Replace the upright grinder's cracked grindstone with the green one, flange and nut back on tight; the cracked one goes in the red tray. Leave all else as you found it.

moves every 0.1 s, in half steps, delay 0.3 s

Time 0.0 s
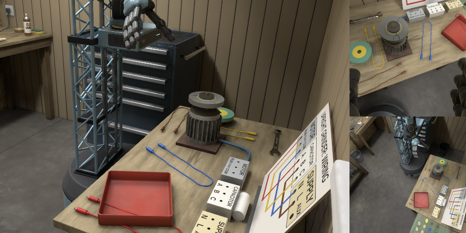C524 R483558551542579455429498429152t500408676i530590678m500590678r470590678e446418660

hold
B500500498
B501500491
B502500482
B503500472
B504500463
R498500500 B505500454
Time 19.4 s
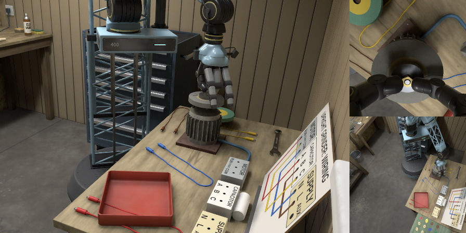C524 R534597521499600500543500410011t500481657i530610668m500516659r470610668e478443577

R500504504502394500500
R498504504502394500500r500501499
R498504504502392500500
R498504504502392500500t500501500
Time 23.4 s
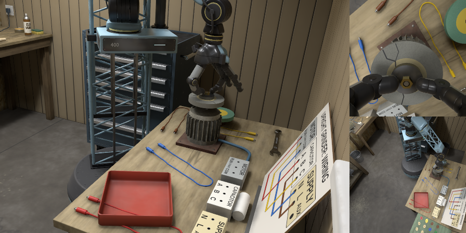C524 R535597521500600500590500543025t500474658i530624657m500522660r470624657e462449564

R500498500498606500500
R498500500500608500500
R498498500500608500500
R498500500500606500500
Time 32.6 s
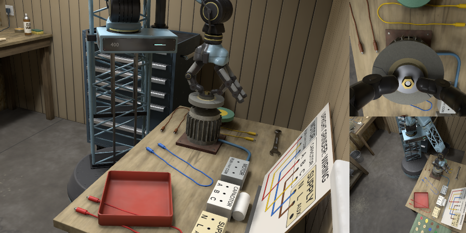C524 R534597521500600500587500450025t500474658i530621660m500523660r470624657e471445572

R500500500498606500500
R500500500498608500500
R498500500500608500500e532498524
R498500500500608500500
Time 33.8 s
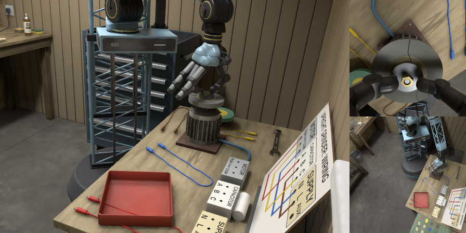C524 R534597521500600500406500467025t500474658i530621660m500523660r470624657e494443589

R500500500500606500500
R500500500498592502500t500503500i500503497m500498500
R500500502498552502500t500505500m500496500
hold
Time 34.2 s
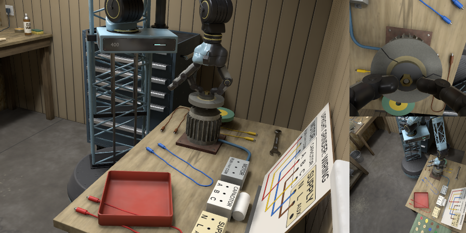C524 R534597521500600500409500541025t500474658i530621660m500523660r470624657e501443594

Rt500504500m500496500
Rt500498500m500496500
Rt500498500m500496500
R500500500500498500500t500499500m500500501
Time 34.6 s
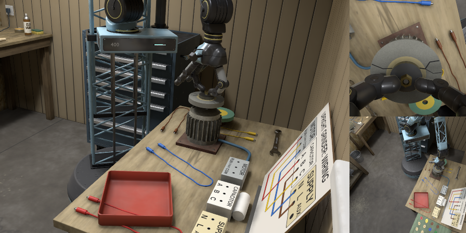C524 R534597521500600500434500575018t500478658i530620661m500520660r470624657e506444598

Rt500503499i500503497m500497499r500499501
R500500500500482500500t500505498i500499501m500495497r500495504
R500500500502444500500t500501500i500505496m500499500r500500499
R498500500502410500500
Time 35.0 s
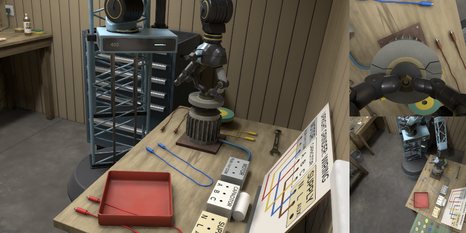C524 R534597521500600500433500574016t500477658i530620661m500516660r470624657e506444598

R498500498502394500500t500502500i500503497m500497500r500501499
R500500500500392500500t500503499i500499501m500496498r500497503
R500500500500392498500i500497503
R500500500500392498500t500503499i500497502m500496498r500493505
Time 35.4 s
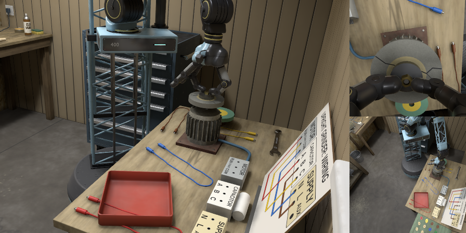C524 R534597521499600500412499548013t500479657i530622660m500515659r470622658e503444595

R500500500502392500500i500497502m500495498r500492506
R500500500502394500500i500497502r500492506e458500468
R502500500502394500500t500503499i500494504m500494497r500494504
R502500500500392500500i500492505m500493497r500493505
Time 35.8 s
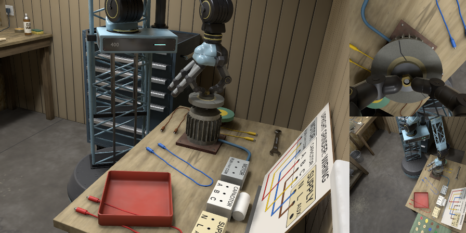C524 R534596521500600500404500473012t500480657i530618663m500515659r470619662e495442590

R502502502500392500500t500503499i500492505m500492497r500492505
R502502502502394500500t500504499i500492505m500491496r500492505
R500502502502394500500i500492505r500492504
R502502502502392500500i500492505m500490495r500493504
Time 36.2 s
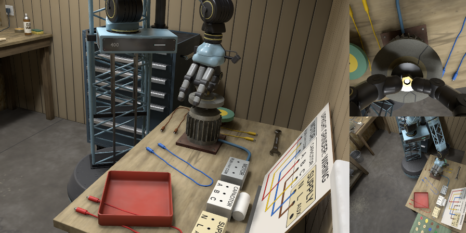C524 R534596521499600500448500414012t500480657i530612667m500516660r470610668e487442584

R502502504502392500500i500492504r500493503
R500502504502394500500i500494503r500495503e458508466
R500502504500394500500i500495502r500496502
R500504504500392500500i500496502
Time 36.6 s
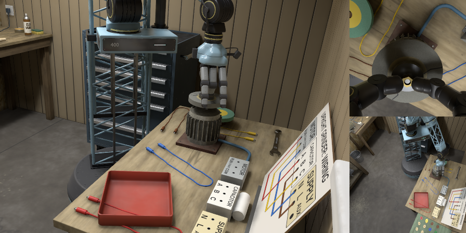C524 R534596521500600500522500402011t500481657i530603672m500516660r470601673e480443579

R500504504502392500500
R500504504502394500500
R500504504502394500500
R500504504502394500500
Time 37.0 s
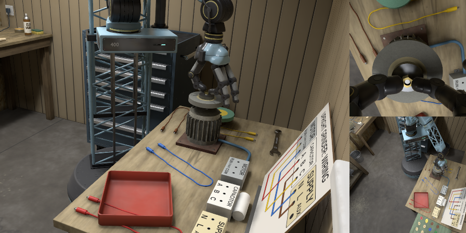C524 R535596521500600499583500444010t500482657i530596676m500515660r470596676e472444573

R498504504502394500500
R498504502500396500500e456524464
R498506502500398500500
R498506502502398500500
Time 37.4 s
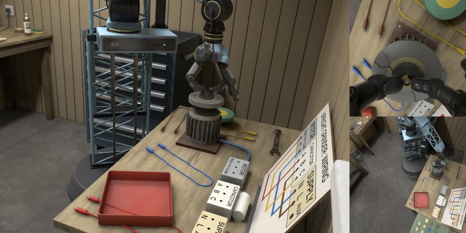C524 R535596521500600500599500516010t500481657i530595676m500514659r470595676e464447567

R500506502502398500500
R500506502502398500500
R500506502500398500500
R500506502500400500500
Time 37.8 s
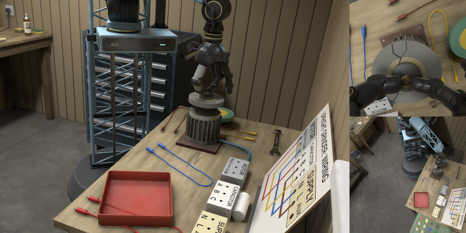C524 R534596521500600500563500578010t500480657i530595676m500514659r470595676e456452560

R500506502502402502500e462540464
R502506502502402502500
R502506502502402500500t500503499i500501499m500495498r500501500
R502506502500426500500t500501500i500501500m500497499
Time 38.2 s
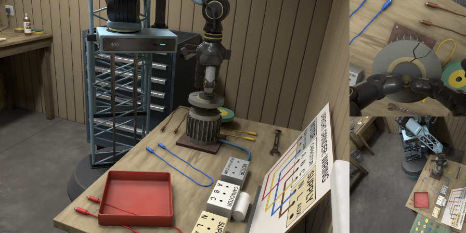C524 R534596521500600499496501600010t500480657i530595676m500514659r470595676e448457554

R502506502500462500500t500499500i500500501m500499500r500499500
Ri500499500m500501500r500499500
Ri500499500
Rt500498500m500501500
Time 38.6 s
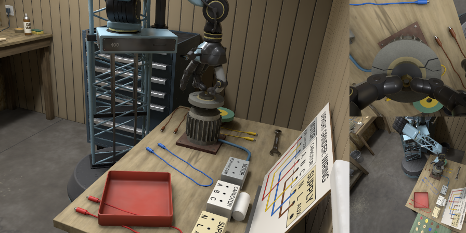C524 R534595521500600499437500578010t500480657i530595676m500514659r470596676e441465548

Rt500498500m500502500
Rt500493500i500504498m500507500r500504498
Ri500516492m500509500r500515492
Rt500496501i500520489m500507501r500517491
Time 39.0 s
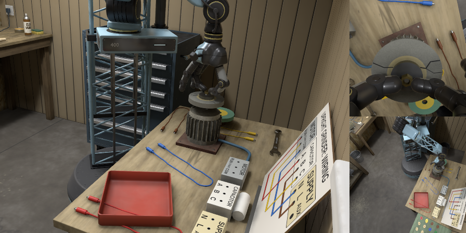C524 R534596521500600499433500574013t500479657i530594676m500515659r470595676e441465548

Rt500500501i500522486m500503501r500516490
R500500500500516500500i500513491m500500501r500515489
R500500500500540500500i500509492r500512490
R500500502500556500500t500501500i500506495r500509493e516482514
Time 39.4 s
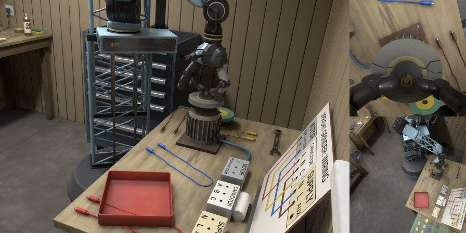C524 R534596521500600500433500575026t500473657i530608670m500523659r470607670e441465547

R500500502500560500500r500505496
R500500500500570500500
R500498500500586500500
R500498502500596500500
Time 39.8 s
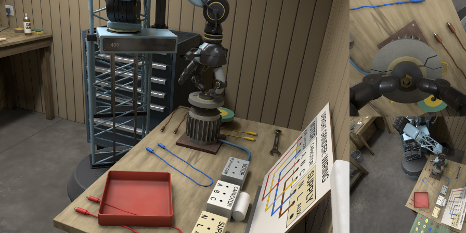C524 R534596521500600500452500588025t500474658i530622659m500523660r470622659e443463549

R500498500500600500500
R500500500500602500500
R502500500500602500500
R500498498498602500500e538476530
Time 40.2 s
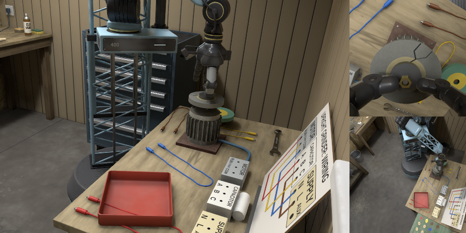C524 R534596522500600500508500600025t500474658i530625657m500523660r470624658e449457555

R500498498498602500500
R498500500500604500500
R500500500500604500500
R500498500500606500500
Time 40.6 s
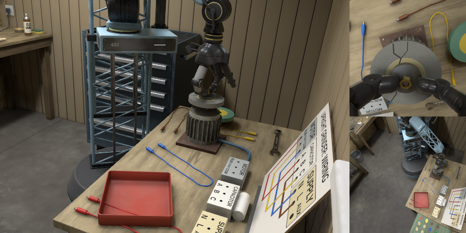C524 R535596521500600500572500570025t500474658i530625657m500523660r470624658e457451561

R500498500498606500500
R500498498498606500500
R500500500500606500500
R498500498500608500500
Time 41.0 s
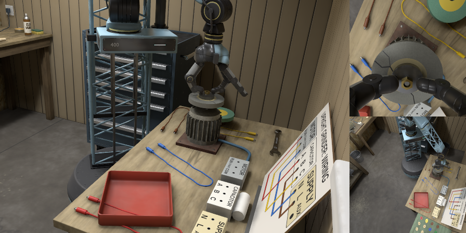C524 R535596521500600500600500503025t500474658i530625657m500523660r470624658e465447568

R498500500500608500500
R500498500498606500500e534492526
R500498500498606500500
R498500500498608500500
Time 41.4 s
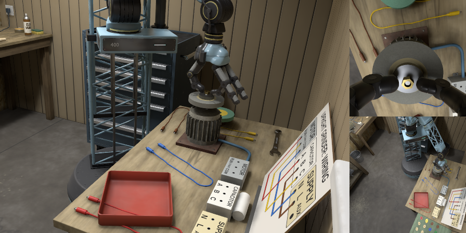C524 R534596521500600500575500433025t500474658i530625657m500523660r470624658e474444574

R498500500500608500500
R500500500500606500500
R498500500500606500500
R498500502498606500500
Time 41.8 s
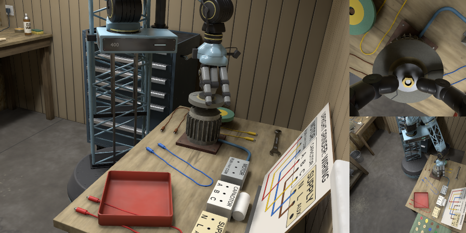C524 R534596521500600500508500400025t500474658i530625657m500523660r470624658e481443580

R500498502498608500500
R500498502498608500500
R500500500500608500500
R498500500500606502500e534504522
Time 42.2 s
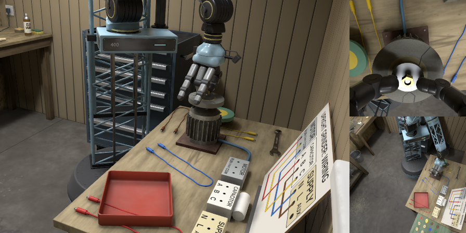C524 R534596521500600500437500422025t500474658i530625657m500523660r470624658e488442585

R500500500500606502500
R500500502498606500500
R500500502498608500500
R500500500500608500500
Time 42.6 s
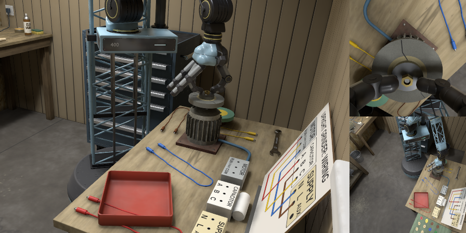C524 R534596521500600500401500487025t500474658i530625657m500523660r470624658e496442591

R500500500500588500500t500503500m500497500
R500500500500546500500t500505500m500495500
Rm500495500
Rt500504500m500495500
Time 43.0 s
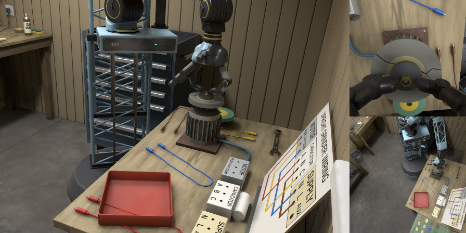C524 R534596521500600500420500559025t500474658i530625657m500523660r470624658e503444596

Rt500499500m500498500
Rt500500499i500499501m500498499r500499500
R498500500500498502500t500502498i500496503m500496497r500497503
Rt500504497i500492507m500493496r500493506
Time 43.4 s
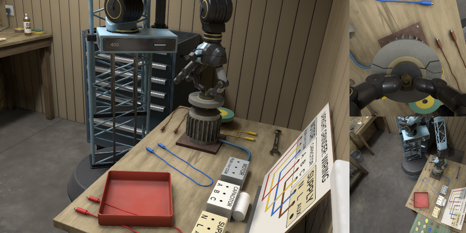C524 R534596521500600500433500575016t500479658i530625657m500518660r470624658e505444598

R500500500500480500500t500503498i500493506m500496497r500492506
R500500500500442500500t500503499i500492506m500498500r500494505
R498500500500408500500i500496503r500497502
R500500500500396500500r500499501
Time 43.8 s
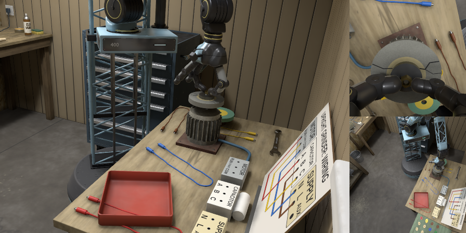C524 R534596521499600500433499574012t500479657i530621660m500514658r470620661e506444598

R500502500502394500500t500502500i500498501r500500499
R500502500502394500500
R500502500502394500500m500496499r500501499
R500502502500394498500t500502500i500497502
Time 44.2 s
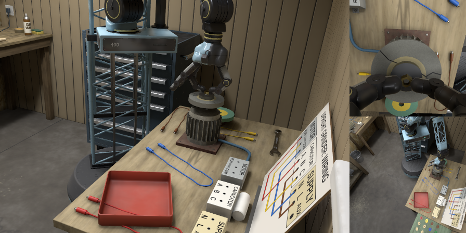C524 R534596521499600500404500530011t500480657i530614666m500514658r470614666e500443594

R500502502500394498500e456498468
R500502502502394500500
R502504502502396500500
R502504502502396500500
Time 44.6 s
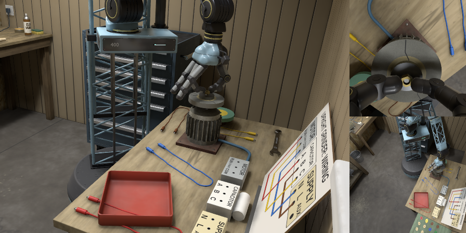C524 R534596521499600500410499457011t500480657i530612667m500515659r470611668e493442589

R502504502502394500500
R502504502502394500500t500502499i500497501m500494497r500503498
R502504504502394500500i500496502m500493497r500501499
R502504504500394500500t500503499i500494503
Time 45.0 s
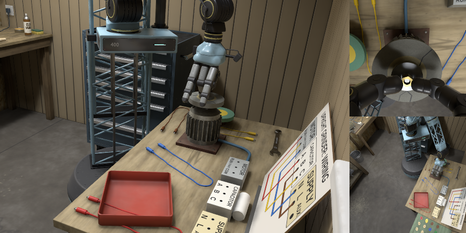C524 R534596521500600500462500407011t500481657i530609669m500515659r470612667e485442583

R502504504500394500500i500494504m500492496r500498501
R500504504502394500500i500493504m500492497r500495503e458510466
R500504504502396500500i500494503r500493505
R500504504502396500500t500501500i500497501m500495498r500494504
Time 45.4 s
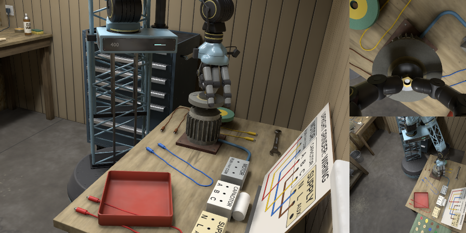C524 R534596520499600500535500406011t500481657i530606670m500515659r470612667e479443578

R500504504502394500500i500504498r500498501
R500504504502394500500t500500501i500507496r500504497
R500504504502394500500i500508496r500504497
R500504504500394500500i500506497r500502499
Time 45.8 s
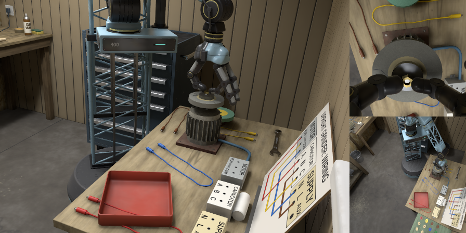C524 R535595521500600499589500455010t500481657i530598674m500515659r470607671e471445572

R498506504500394500500e456524464
R498506502502396500500
R498506502502396500500t500502500i500501499r500502499
R500506502502396500500
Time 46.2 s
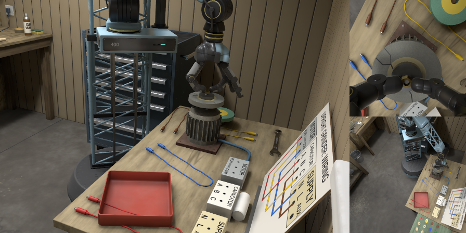C524 R535595521500600500596500528011t500480657i530607670m500514658r470609669e463448566

R500506502500398500500r500504497
R500506500502400500500r500505496
R500506502502400500500
R502506502502398500500e460542460
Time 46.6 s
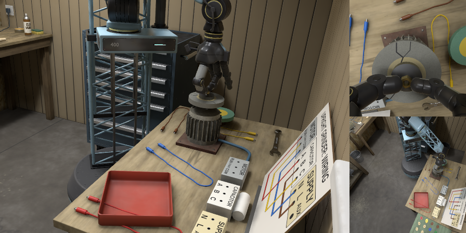C524 R534595521500600500553500585011t500480658i530608669m500514658r470611668e454453559

R502506502500398500500
R502506502500400500500
R502506502502402500500
R502506502502404500500e466546466
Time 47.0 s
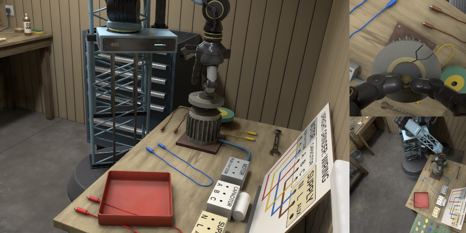C524 R534595521500600500485500599010t500480658i530609669m500514658r470612668e446459553

R502506502502430500500
R502506502500466500500
hold
hold
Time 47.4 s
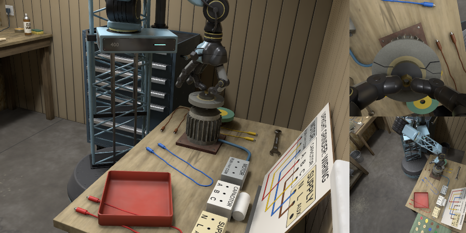C524 R534595521500600500425500566010t500480657i530609669m500514658r470612667e439467546

R500504502
R500502502
R500500502
R498498500
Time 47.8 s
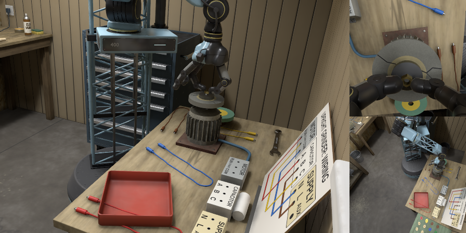C524 R534595521500600500416500554010t500481657i530609669m500515658r470612667e437469545

R498496500
R498494500
R500492500t500503499m500495499r500504497
R500490500t500504498i500498501m500495498r500503498
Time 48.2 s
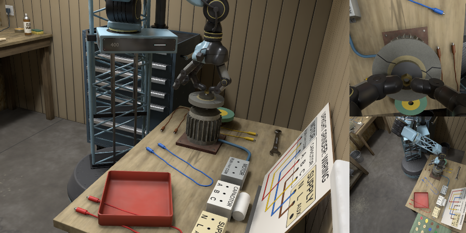C524 R534595521500600500416500554010t500480658i530609669m500514658r470612667e437468545

R500484500t500505498i500496503m500494498r500501499
R500480500i500494504m500493497r500499501
R500478500t500506497i500493504m500492496r500497502
R500480500m500491496r500495503
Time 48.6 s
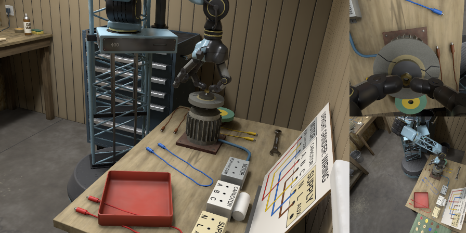C524 R534593521500600500416500554009t500480658i530608669m500513659r470614666e437468546

R500488500i500495502m500492496r500495503
Ri500494503r500495503
Rr500494504
R500500500i500496502m500493497r500494504
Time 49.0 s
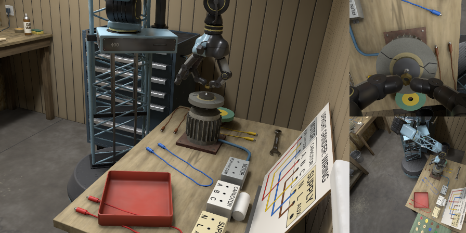C524 R534589521500600500416500554009t500481659i530601673m500513659r470609669e436466548

Rt500505497
R510500502500504500500m500494497r500499500
R526500504500510500500
R550498508500518500500
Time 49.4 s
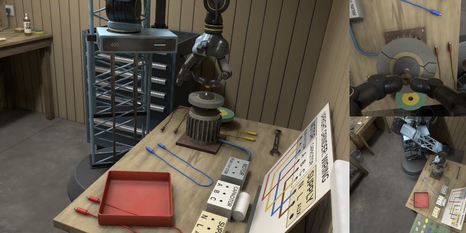C524 R534589521500600500416500554009t500481659i530596676m500513659r470603673e436465548

R572496515500528500500t500504498r500498501e564504495
R590496519500534500500i500501499m500495497r500497502e580506495
R598498519498538500500i500502499r500497501e590508497
R602498519498540500500i500503499r500499500
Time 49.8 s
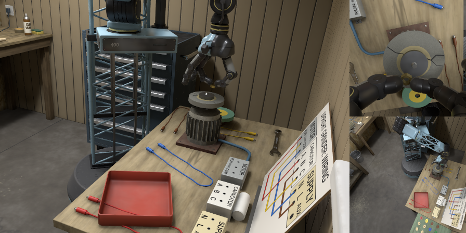C524 R540589522500600500421500562009t500481658i530595676m500513660r470603673e440465547

R604496521498540500500
R602496519500540500500r500499500
R600498519500540498500
R594504517498540498500
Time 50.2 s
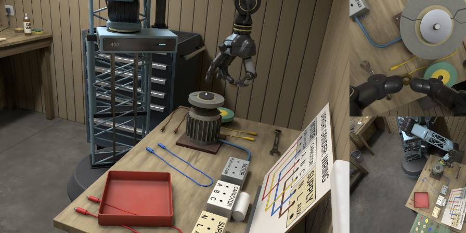C524 R560588526499600500441500581009t500481658i530598675m500513660r470599674e457467546

R586510517498540498500
R576522515498540500500
R564530511498540500500e562528507
R556542510500540498500
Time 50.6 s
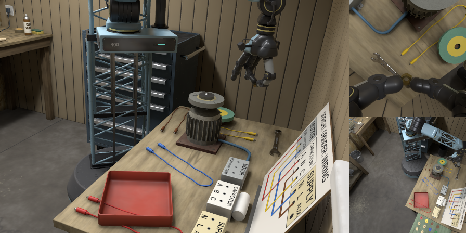C524 R580588529499600500466500594009t500481658i530598675m500513660r470598675e476470548

R548554510502540498500
R538568506504540496500i500499500m500494497r500499501
R528578506504540496500
R514588502504540498500
